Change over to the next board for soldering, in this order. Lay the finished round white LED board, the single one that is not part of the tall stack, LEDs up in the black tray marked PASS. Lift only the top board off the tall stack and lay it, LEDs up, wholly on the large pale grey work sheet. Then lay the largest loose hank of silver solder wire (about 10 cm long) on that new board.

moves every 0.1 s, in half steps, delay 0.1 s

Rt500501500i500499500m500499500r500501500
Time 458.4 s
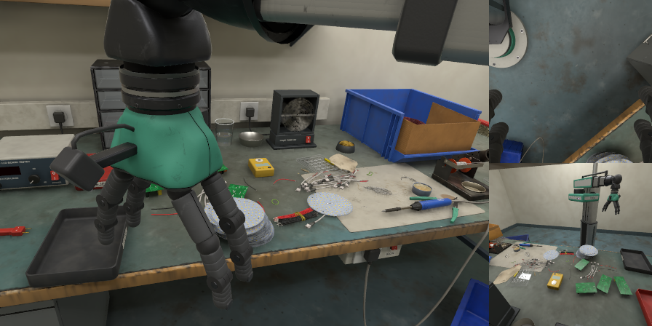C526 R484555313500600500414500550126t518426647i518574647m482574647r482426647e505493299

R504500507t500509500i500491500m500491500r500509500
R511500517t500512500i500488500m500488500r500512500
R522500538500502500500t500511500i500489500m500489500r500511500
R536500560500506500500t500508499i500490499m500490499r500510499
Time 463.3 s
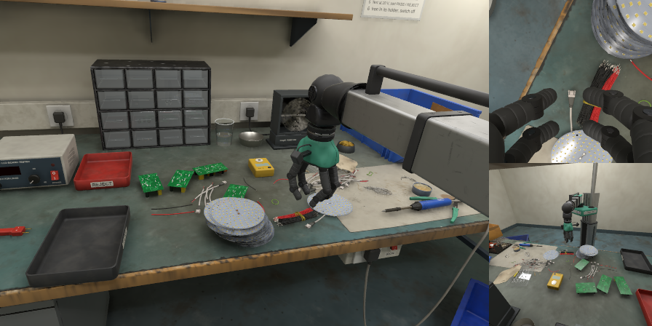C526 R544600413500600500428500570024t518480647i518520647m482520647r482480646e552539390

R500556500e500544500
R500552500e500544500
R500546500e500544500
R500534500e500534500
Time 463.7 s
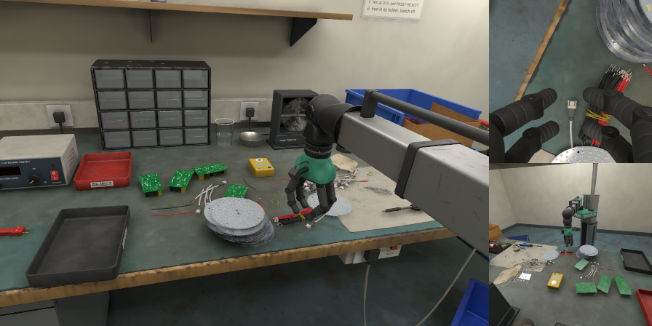C526 R544610413500600500428500570024t518480647i518520647m482520647r482480646e552549390

R500518500e500518500
hold
hold
R500500500500502500500
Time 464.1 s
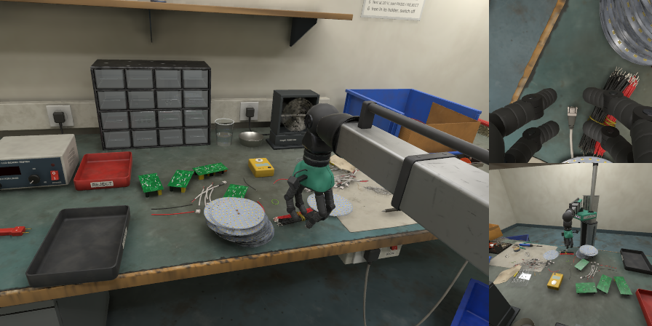C526 R544612413500600500428500570024t518480647i518520647m482520647r482480646e552551390

R499500503500506500500
R499500507500508500500
R498500505500506500500
hold
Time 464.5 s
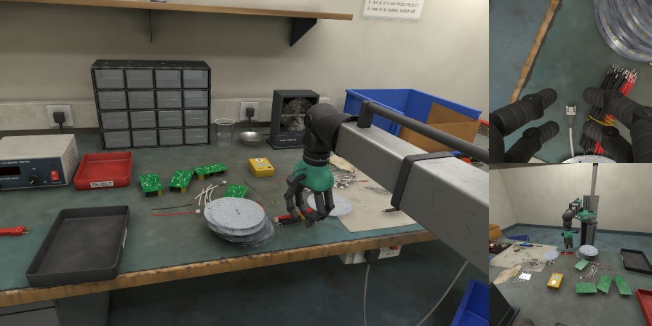C526 R544612414500600500432500573024t518480647i518520647m482520647r482480646e552551390

hold
hold
R500504500
R500518500e500518500
R500532500e500532500
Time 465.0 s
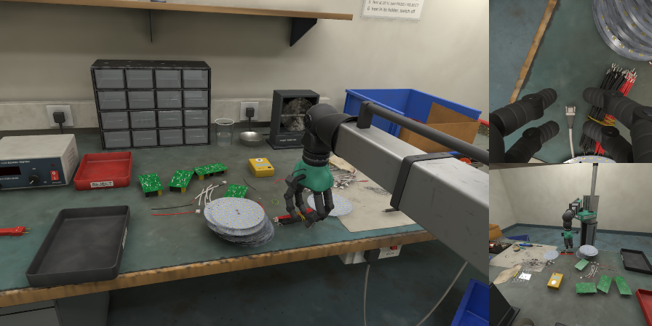C526 R544614414500600500432500573024t518480647i518520647m482520647r482480646e552552390

R500538500e500538500
R500530500e500530500
R500514500e500514500
hold
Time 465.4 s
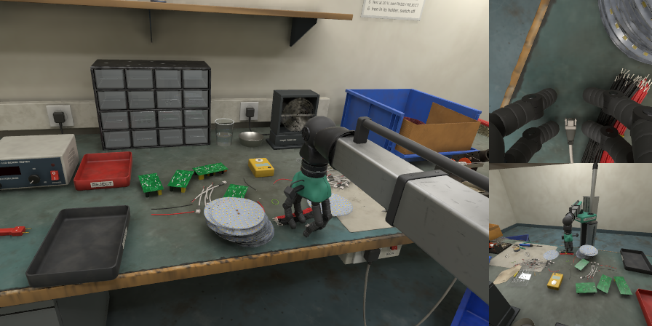C526 R544620414500600500432500573024t518480647i518520647m482519646r482480646e552559390

hold
Rt500505500i500495500m500496501r500505500
Rm500496500
Rt500505500i500495500m500495500r500505500
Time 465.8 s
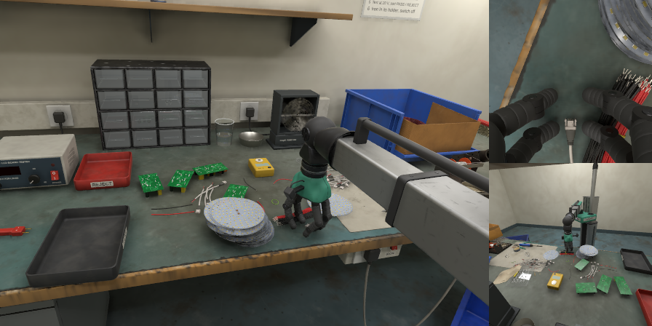C526 R544620414500600500432500573018t518483647i518517647m482517647r482483647e552558390

Rt500505500i500495500m500494500r500505500
Rt500501500i500499500m500499500r500501500
Rt500504498i500494498m500494498r500506498
Rt500502500i500498500m500498500r500502500
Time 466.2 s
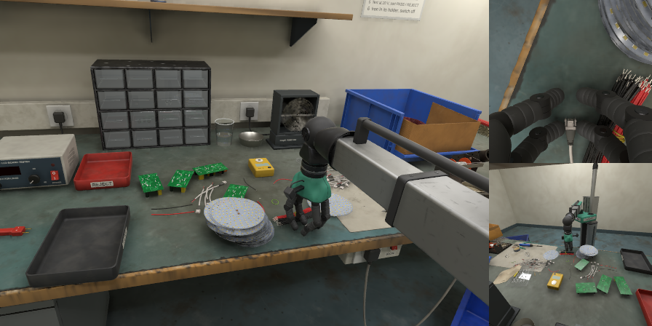C526 R544620414500600500432500573010t518487646i518513646m482513646r482487646e552558390

Rt500503499i500496499m500495499r500504499
Rt500505499i500494498m500492498r500507498
Rt500504498m500492497r500507497
Rt500504499i500494498m500492497r500508497
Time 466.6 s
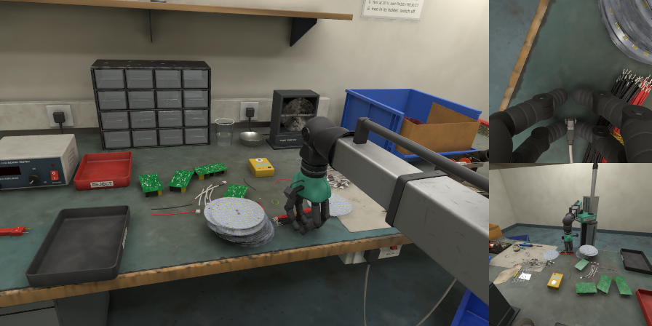C526 R544620414500600500432500573000t518492645i518507644m482510646r482489646e552558390

Rt500497502i500504502m500501501r500500501
hold
hold
hold
R495502496
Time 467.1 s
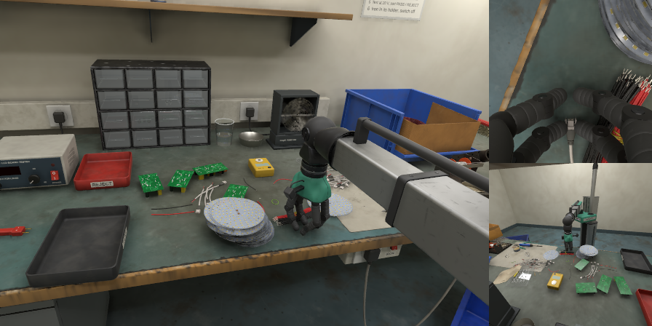C526 R544620414500600500432500573005t518489647i518511646m482511647r482489647e552558390

R492502489500498500500
R484500479500496500500
R477500469498494501500
R477500465498492501500m500499499
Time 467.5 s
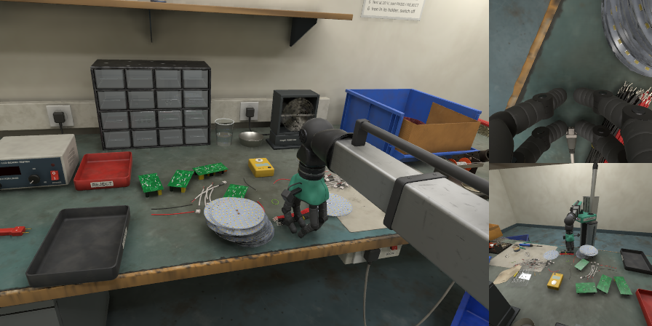C526 R541620410500600500430500571006t518489647i518511646m482511647r482489647e549558386

R481500465500490500500
R483500464500488500500
R486500465500486500500
R492500472500488500500
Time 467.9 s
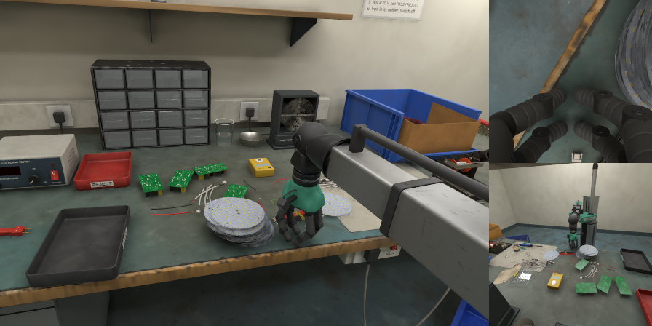C526 R537620402500600500424500565006t518489647i518511646m482511646r482489647e546558379

R497500481500492500500
R497500490
hold
hold
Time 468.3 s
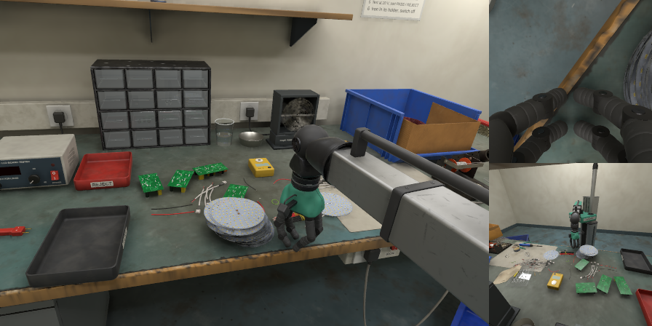C526 R537620399500600500421500562006t518489647i518511646m482511646r482489647e546558376

hold
hold
Rt500496500i500504501m500504501r500496500
Rt500491500i500509501m500509501r500491500
Ri500509500
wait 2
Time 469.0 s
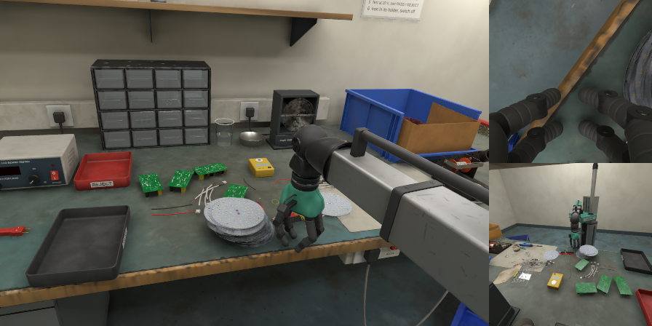C526 R537620399500600500421500562021t518481647i518518647m482518647r482482647e546558376

Ri500501500
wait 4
R500490500e501490502
R500474500e501474502
R500458500e501462502
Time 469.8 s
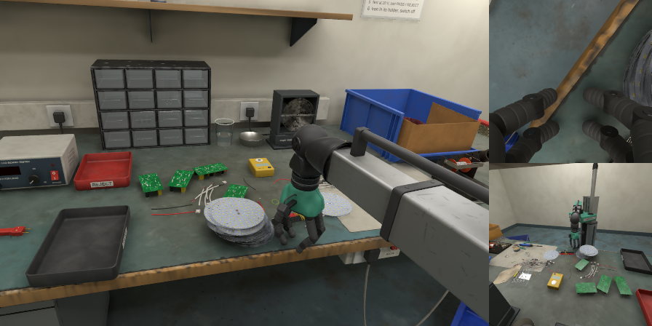C526 R537618399500600500421500562024t518480647i518520647m482519647r482480647e546556376

R500450500e501456502
R500446500e501456502
R500450500e500456500
R500460500e500460500
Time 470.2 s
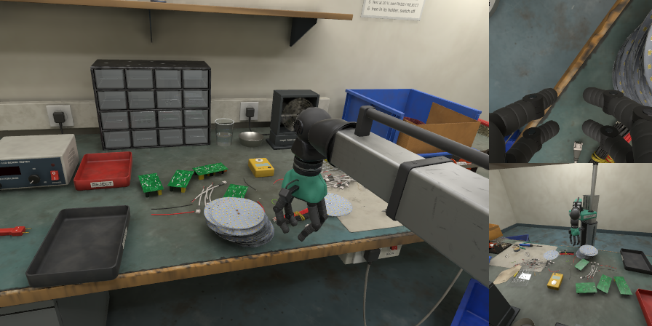C526 R537609399500600500421500562024t518480647i518520647m482519647r482480647e546546376

R500478500e500478500
R500494500
hold
hold
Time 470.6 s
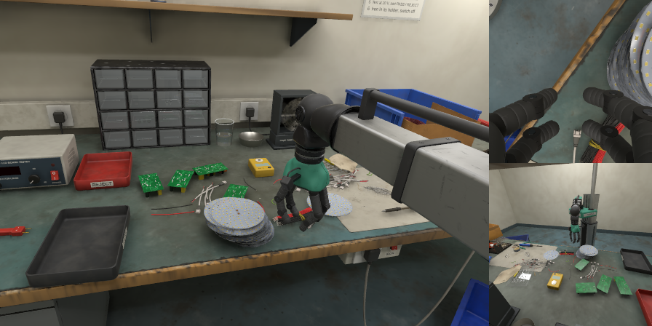C526 R537604399500600500421500562024t518480647i518520647m482519647r482480647e546543376

R507500512500502500500
R514500527500506500500
R525500548500510500500
R534500559500514500500
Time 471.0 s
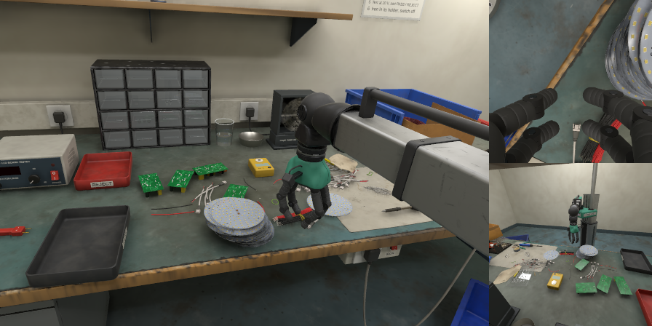C526 R540604405500600500424500565024t518480647i518520647m482519647r482480647e548543382

R530500552500512500500
R518500534500508500500
R508500516
hold
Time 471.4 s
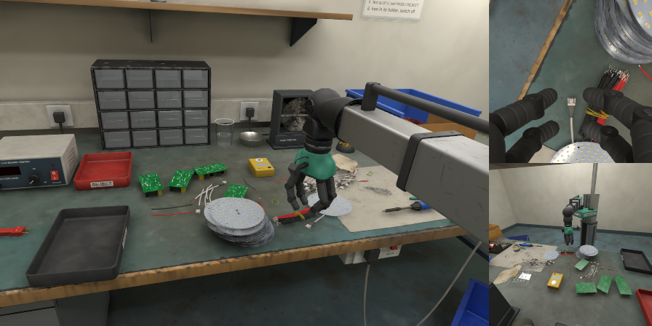C526 R544604413500600500429500570024t518480647i518520647m482519647r482480647e552543390

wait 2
R500500500
R500504500
R500518500e502518499
R500536500e502534499
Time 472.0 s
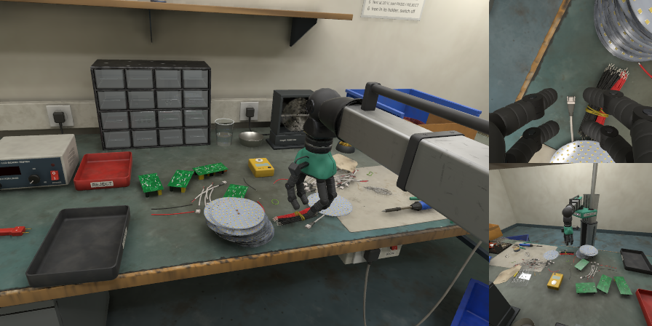C526 R544605413500600500429500570024t518480647i518520647m482519647r482480647e552544390

R500548500e500544500
R500554500e500544500
R500554500e500544500
R500548500e500544500
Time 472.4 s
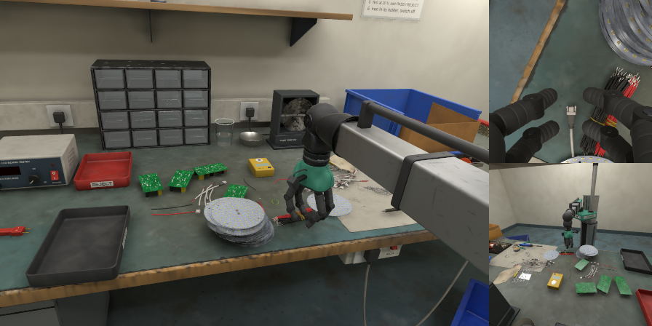C526 R544615413500600500429500570024t518480647i518520647m482519647r482480647e552555390

R500536500e500536500
hold
R500500500
hold
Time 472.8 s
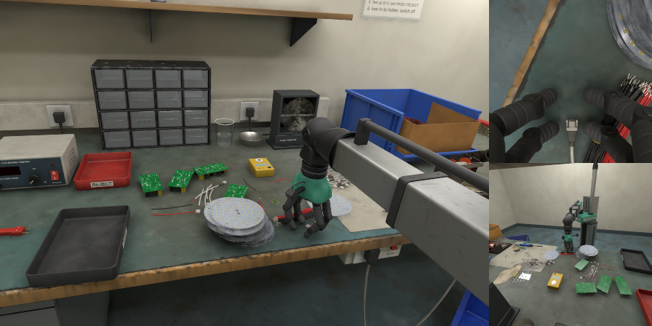C526 R544620413500600500429500570024t518480647i518520647m482519647r482480647e552559390

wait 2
Rr500501500
Rt500502500i500498500m500498500r500502500
Rt500506500i500495500m500494500r500505500
Rr500505500
Rt500506500i500495500m500494500r500505500
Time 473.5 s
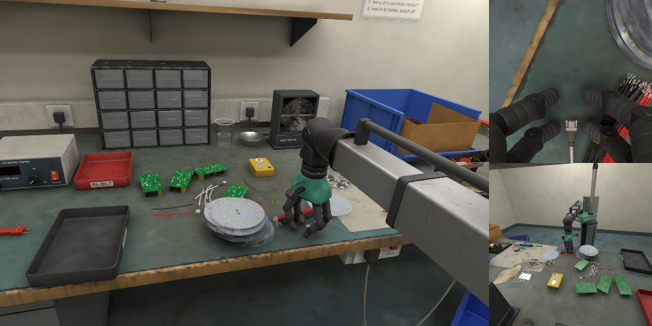C526 R544620413500600500428500570016t518485647i518517647m482516647r482483647e552559390

Rt500506500i500495500m500494500r500505500
Ri500495500m500495500r500505500
Rt500503499i500497499m500496499r500504499
Rt500505498i500492497m500491497r500508497
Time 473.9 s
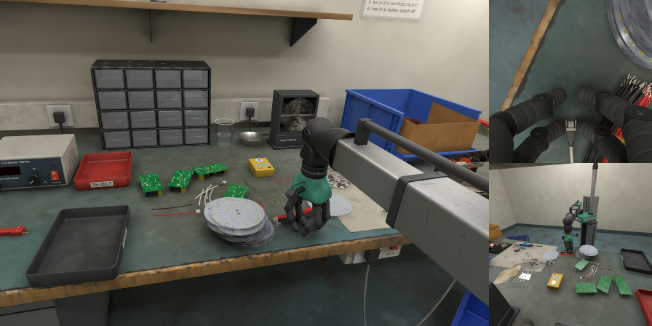C526 R544620413500600500428500570006t518490647i518512647m482513647r482488647e552559390

Rt500500499i500499500m500497500r500503500
Rt500499501i500500501
Rt500498501m500498500
Rr500503500
Rm500497499r500503499
hold
Rr500503499
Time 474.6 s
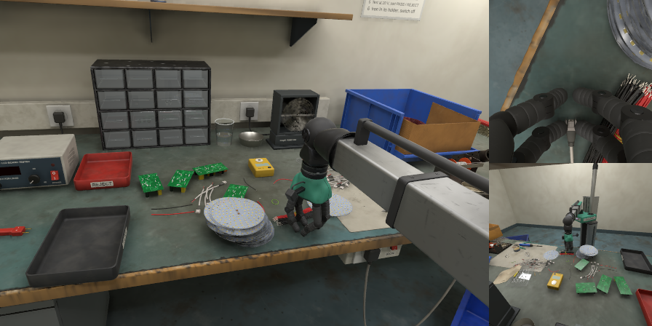C526 R544620413500600500429500570004t518490647i518510647m482512647r482489647e552559389

Rm500496499
Rr500504499
hold
Rm500495499
R495500496r500505499
R492500489500498500500
R484500479500496500500
R479500468498494501500m500494498
R479500464498492501500r500505498
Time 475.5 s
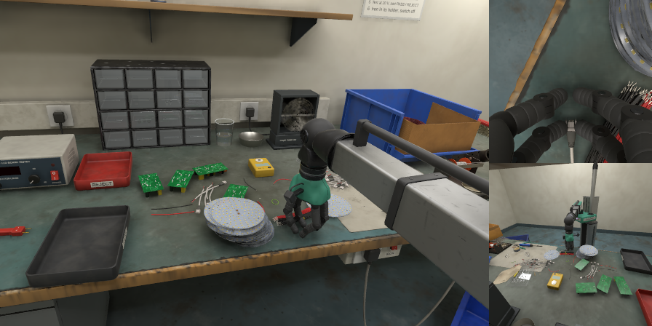C526 R542620410501600501427500569004t518490647i518510647m482511647r482489647e549559385

R479500461498490501500
R483500459498488501500r500505498
R487500459498486501500r500506498
R492500468498488501500m500493498
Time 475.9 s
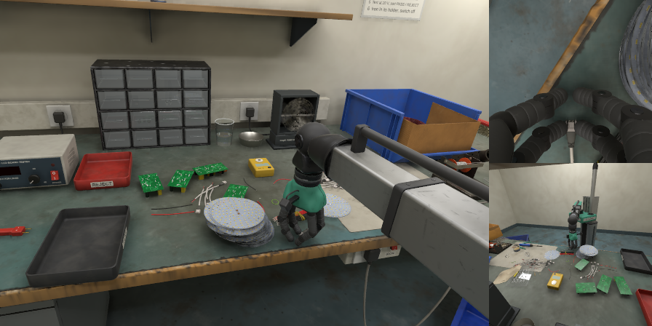C526 R538620402501600501422500563004t518490647i518510647m482511647r482489647e547559378

R495500478498490501500
R495500487
hold
hold
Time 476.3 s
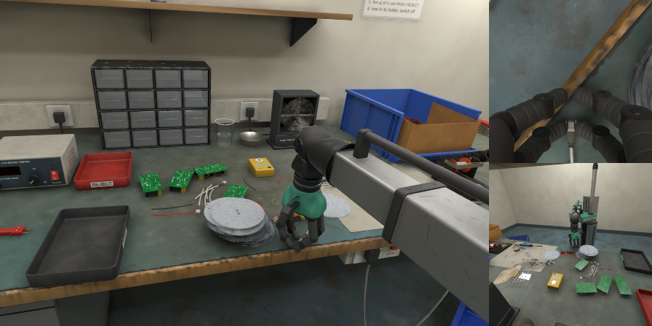C526 R537620398500600501419500558004t518490647i518510647m482511647r482489647e546559375

Rm500492497r500507498
R500500500500500500500
hold
hold
Rr500507497
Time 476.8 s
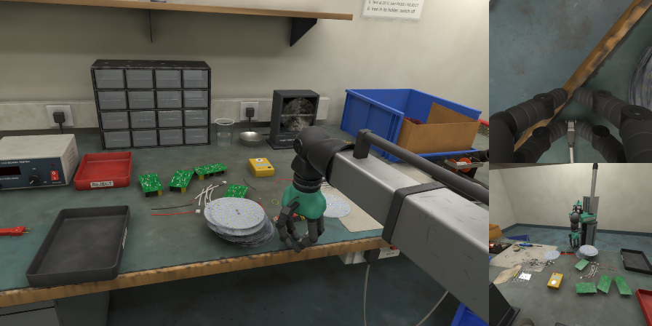C526 R537620398500600501419500558004t518490647i518510647m482511647r482489647e546559375

Rt500498500i500502500m500493497r500506497
Rt500490500i500511500m500503498r500496498
Ri500513500m500504498r500495498
R500500500i500513500m500506498r500494498
Ri500510500m500506500r500494500
Rm500506502r500495502
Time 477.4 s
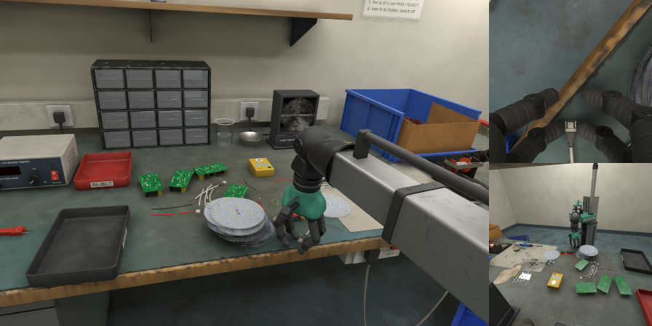C526 R537620398500600501419500558025t518481647i518522646m482515645r482484645e546559375

Ri500502500
Ri500497500
Ri500495500
hold
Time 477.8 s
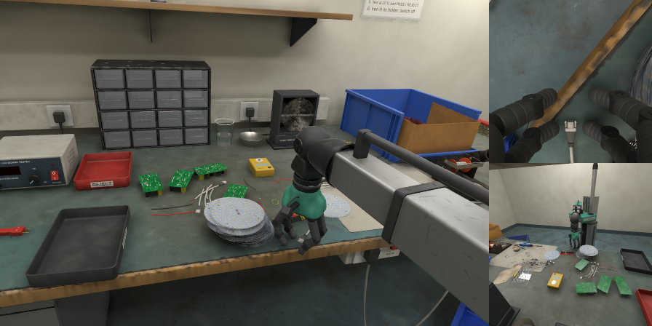C526 R537620398500600501419500558027t518480647i518523646m482520647r482480647e546559375

hold
R500498500i500498500
R500488500e500488500
R500470500e500472500
R500454500e500460500
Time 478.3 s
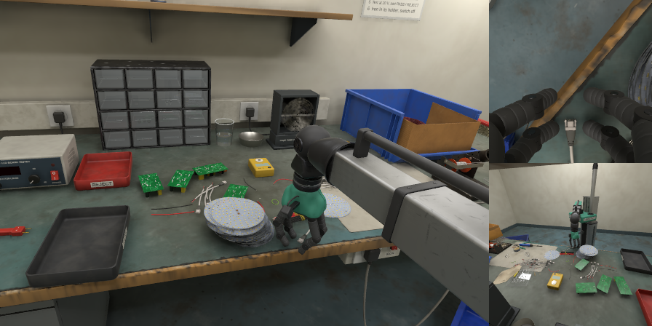C526 R537618398500600501419500558024t518480647i518520646m482520647r482480647e546556375

R500446500e500456500
R500446500e500456500
R500450500e500456500
R500462500e500462500
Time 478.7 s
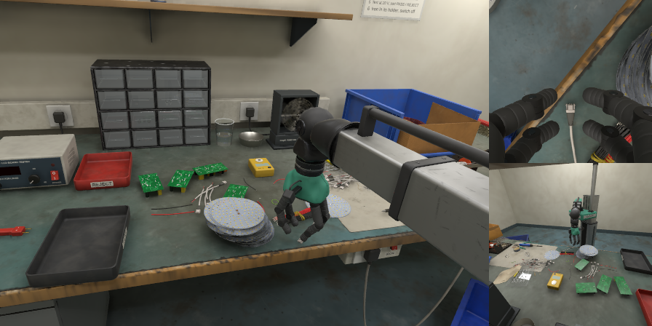C526 R537608398500600501419500558024t518480647i518520646m482520647r482480647e546545375

R500480500e500480500
hold
hold
hold
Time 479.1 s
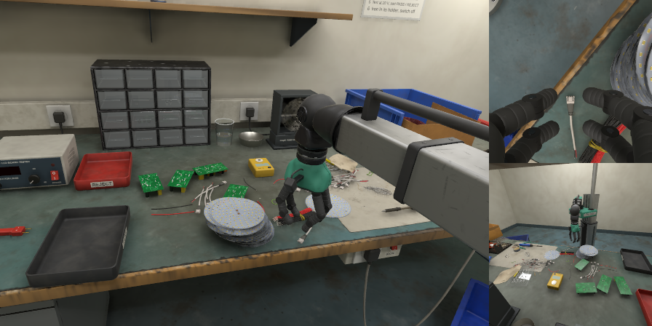C526 R537604398500600501419500558024t518480647i518520646m482520647r482480647e546543375

hold
R508500511500508500500t500496500i500504500m500504500r500496500
R518500529500518500500t500487500i500513500m500513500r500487500
R533500555500532500500t500479500i500521500m500521500r500479500
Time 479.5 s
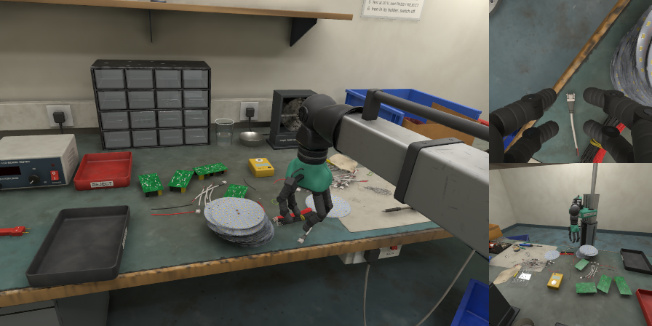C526 R539604401500600501422500563032t518476647i518523646m482524647r482476647e548543378

R548500574500546500500t500475500i500526500m500526500r500474500
R557500586500554500500t500474500i500528500m500528500r500472500
R558500589500556500500t500473500i500528500m500528500r500472500
R559500591500556500500t500476500i500524501m500525500r500475500
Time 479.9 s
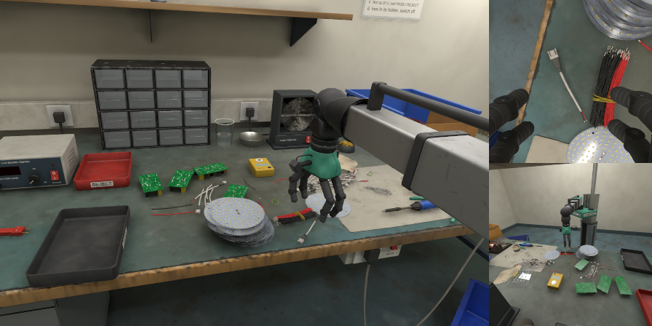C526 R551604419500600500452500588095t518444647i518555647m482555648r482445648e557543395

R559500591500554500500t500483500i500519500m500519499r500481499
R557500587500552500500
R553500578500550500500t500496499i500504499
R538500559502538499500
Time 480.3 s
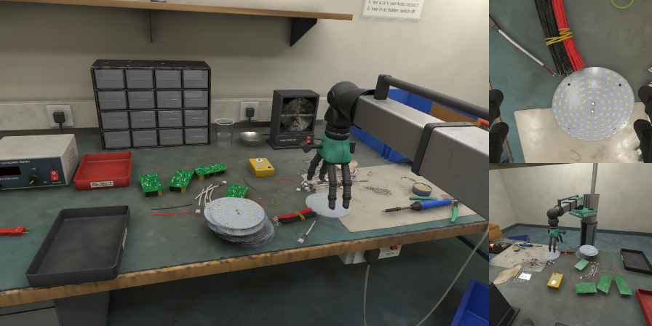C526 R563604438500600499490501600126t518427647i518574647m482574647r482426647e568543414

R524500537502524499500
R511500517
R505500504500502500500
hold
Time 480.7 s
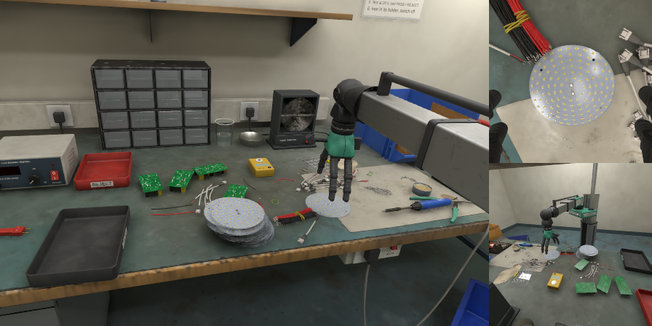C526 R566604443500600500502500600126t518426646i518574646m482574647r482426647e571543419

hold
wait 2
R500504500
R500518500e500518500
R500534500e500534500
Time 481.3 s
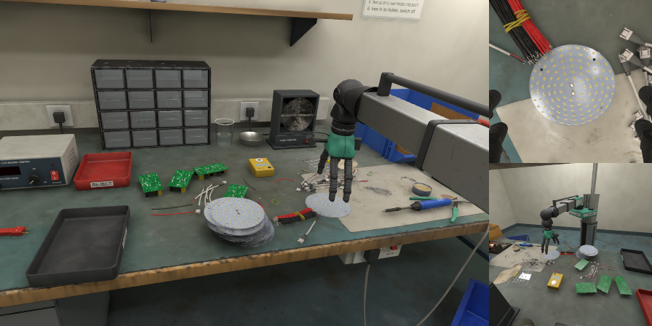C526 R566606443500600500501500600126t518426646i518574646m482574647r482426647e571544419

R500548500e500542500
R500554500e500544500
R500554500e500544500
R500546500e500544500
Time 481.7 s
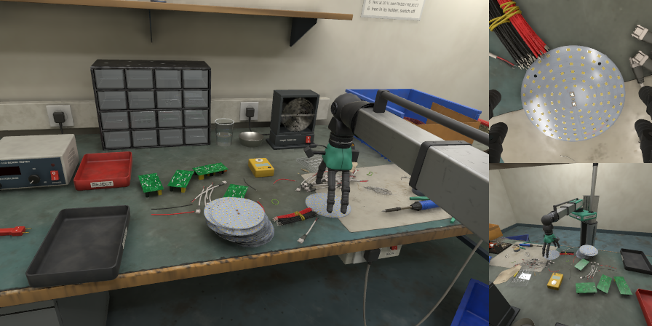C526 R566616443500600500501500600126t518426646i518574646m482574647r482426647e571554419

R500532500e500532500
hold
R499504503
Ri500497502
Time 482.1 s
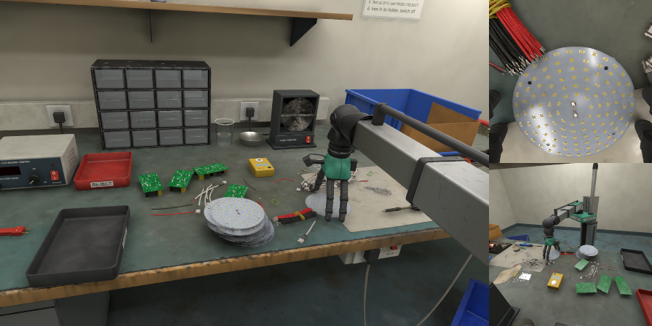C526 R566620443500600502501498600126t518426646i518576645m482574647r482426646e571558418

Ri500497502
Ri500496502
R501502502
R502502499i500495502
R504502498
R502502499
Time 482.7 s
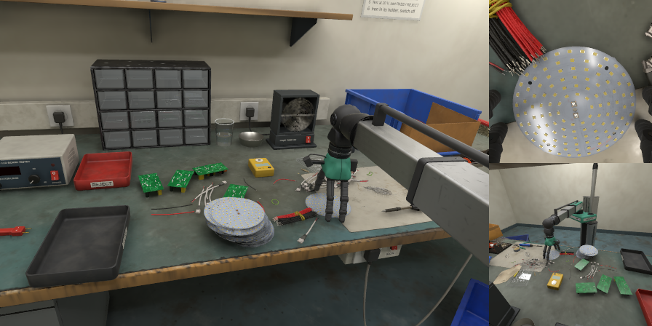C526 R567620443500600502501498600126t518425646i518577645m482574647r482426647e571558417

Ri500493503
Ri500492503r500501500
Ri500491503
R503502501
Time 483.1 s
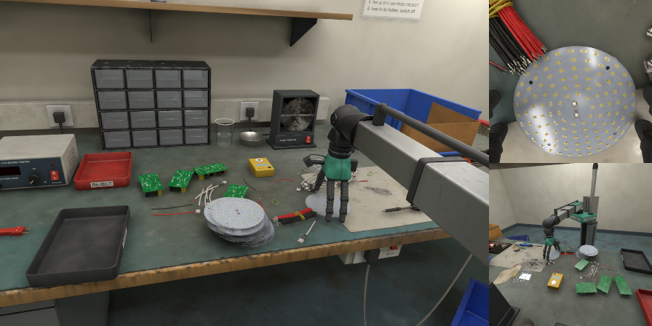C526 R567620443500600502501498600126t518425646i518577645m482574647r482426646e571558417

R506502499i500490504
R508502498i500490504
R511502499i500489504
R509502500i500489504
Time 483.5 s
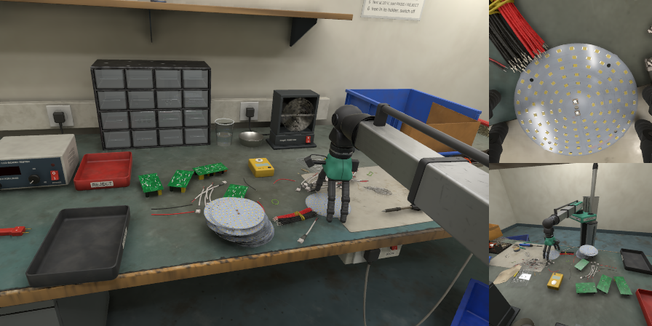C526 R568620442499600502501498600126t518425646i518575646m482574647r482426646e572558417

R505502502i500490504
Ri500498501
hold
Ri500499500
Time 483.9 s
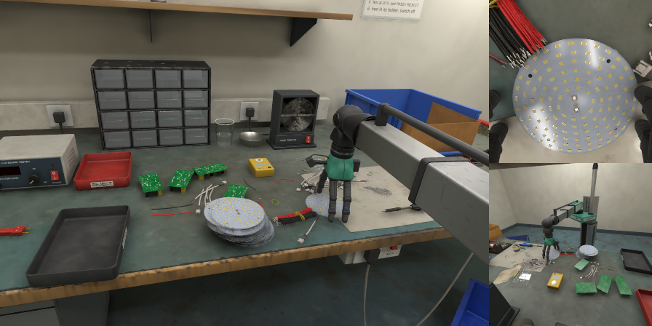C526 R568620443500600501501499600126t518426646i518571648m482574647r482426646e573558417

R502500499i500500499
R502496499
R500492500i500501500
R500492500
Ri500503499
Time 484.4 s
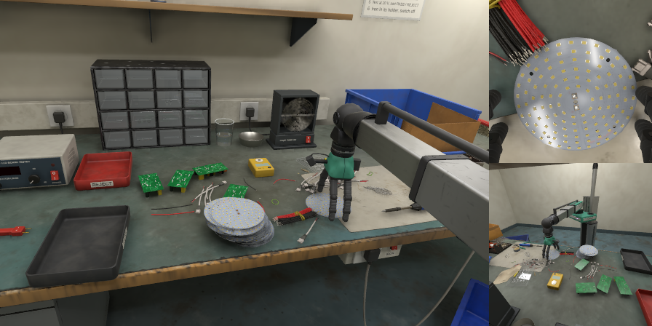C526 R568619442500600500501500600126t518426646i518572647m482574647r482426646e573557418

hold
hold
R499500503i500501500
R500500504
hold
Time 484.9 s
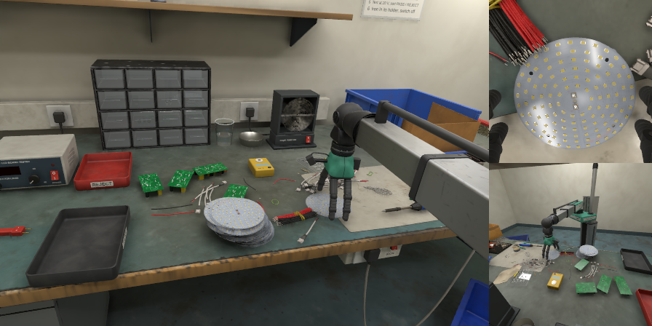C526 R568619443500600500501500600126t518426646i518574646m482574647r482426646e573557418

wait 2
R500502500
R500506500
R500508500
R500506500
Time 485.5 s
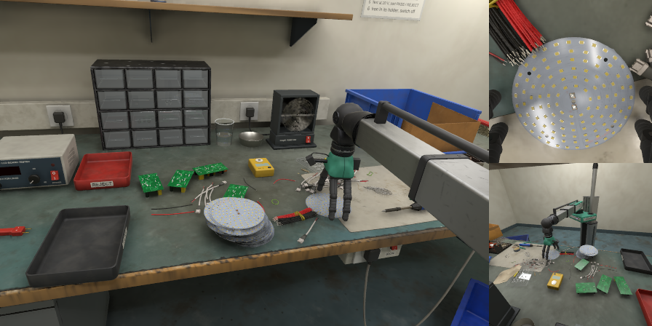C526 R569619443500600500501500600126t518426646i518574647m482574647r482426646e573558418

hold
hold
hold
R503500494500498500500
R507500483500496500500
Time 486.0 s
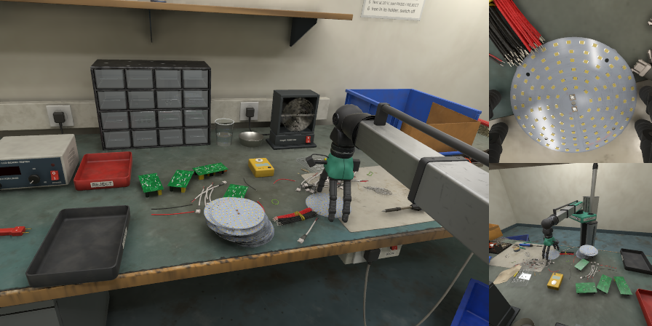C526 R569620442500600500501500600126t518426646i518574647m482574647r482426646e573558418

R513500468500490500500
R516500458500484500500
R519500449500476500500
R517500446500470500500
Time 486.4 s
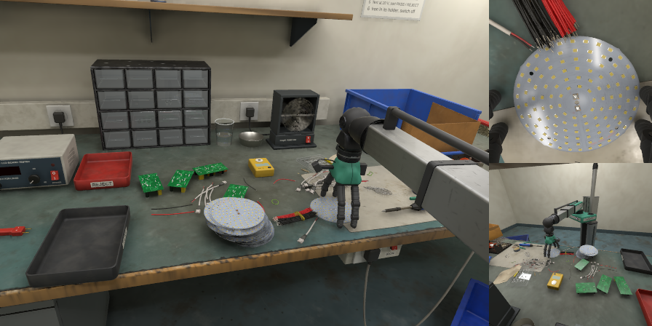C526 R572620434500600500489500599126t518426646i518575646m482574647r482426646e576558409

R516500444500474500500
R515500447500482500500
R515500447500490500500
R514500445
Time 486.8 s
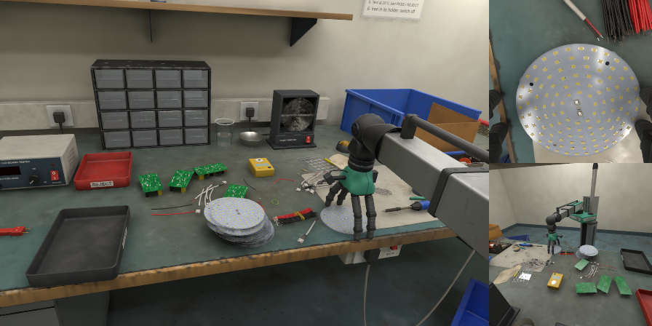C526 R576620422500600501474499597126t518426646i518575646m482574647r482426646e579558397

R515500447
R513500452
R509500466
R506500477
